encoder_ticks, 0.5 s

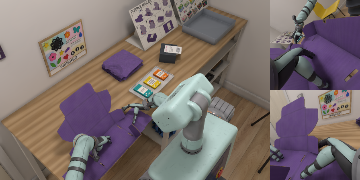R joints 13 38 -17 95 100 -44 26, 478 -171 832, -4 87 -50, 100 4 0, 81, tips 13 -10 103, 18 90 104, 3 89 105. L joints 46 35 -50 94 92 -70 -19, 446 38 813, 6 -2 -100, -4 100 -3, 81, tips 13 9 103, 18 -88 104, 3 -88 105. Torso joints 256. Base. Camera -118 451 1974, 45 -52 -73, -76 -65 0
2197,2485,1853,3133,3183,1548,2340,81,13,-10,103,18,90,104,3,89,105,2572,2445,1480,3121,3092,1252,1827,81,13,9,103,18,-88,104,3,-88,105,256,0,0,2048

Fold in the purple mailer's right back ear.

2157,2446,1803,3265,2958,1583,2525,81,13,-10,103,18,89,104,3,89,105,2565,2437,1479,3104,3091,1260,1808,81,14,6,104,18,-89,104,2,-90,106,255,0,0,2048
